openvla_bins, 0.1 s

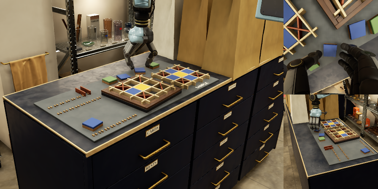R -11 -151 1530, -5 91 42, -99 2 -17, 55, tips 0 -40 175, 30 39 178, 0 39 178, -30 38 178. Base. Camera 574, 2 -91 -42

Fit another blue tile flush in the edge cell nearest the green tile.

129 130 129 128 129 128 93 128 128 128 128 128 128 128 128 128 128 128 128 128 128 128
